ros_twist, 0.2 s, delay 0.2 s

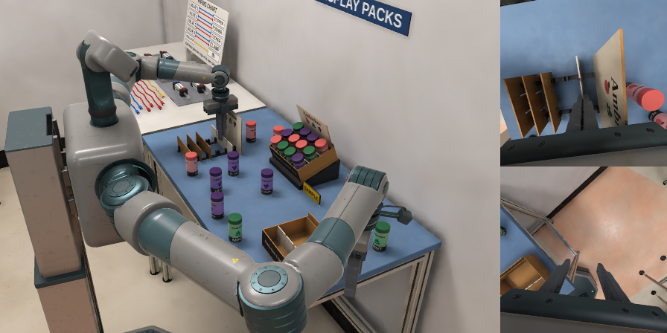R 523 -437 198, 0 0 -100, -63 -77 0, 66. L 509 578 53, 0 1 -100, 99 15 0, 2. Base. Camera 24 -1156 1025, 28 80 -53, 94 -33 0

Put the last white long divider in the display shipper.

right_twist: {linear: {x: 0.000, y: 0.000, z: 0.000}, angular: {x: 0.00, y: 0.00, z: 0.00}}
right_gripper: {position: 0.066}
left_twist: {linear: {x: 0.000, y: 0.003, z: 0.122}, angular: {x: 0.00, y: 0.00, z: 0.00}}
left_gripper: {position: 0.000}
cmd_vel: {linear: {x: 0.000, y: 0.000}, angular: {z: 0.00}}
